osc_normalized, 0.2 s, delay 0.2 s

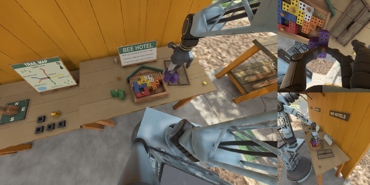R 448 135 259, 3 -3 -100, 82 -58 5, 9, tips 0 -18 174, 30 95 176, 0 14 175, -30 95 177. Base. Camera -4 224 760, 39 14 -91, 34 -94 0

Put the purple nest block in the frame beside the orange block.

[-0.066, 0.068, -0.157, -0.008, -0.004, -0.176, 1.00, 0.000, 0.000, 0.000, 0.000, 0.000, 0.000, 0.000, 0.000, 0.000, 0.000, 0.000, 0.000, 0.000, 0.000, 0.000]
